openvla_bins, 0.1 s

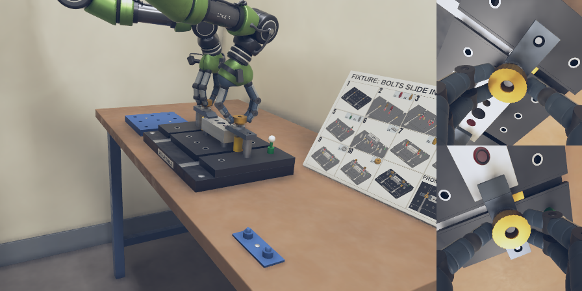R 55 -75 1036, 11 92 37, 96 -19 19, 29, tips 0 -23 145, 12 22 146, -12 23 146. L -35 -138 1203, -14 97 20, 53 -9 84, 29, tips 0 24 145, 12 -23 146, -12 -21 147. Base. Camera 413, 5 -94 -33

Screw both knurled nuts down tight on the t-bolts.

128 128 128 127 164 141 28 128 128 128 128 128 128 128 128 128 128 128 128 127 154 137 29 128 128 128 128 128 128 128 128 128 128 128 128
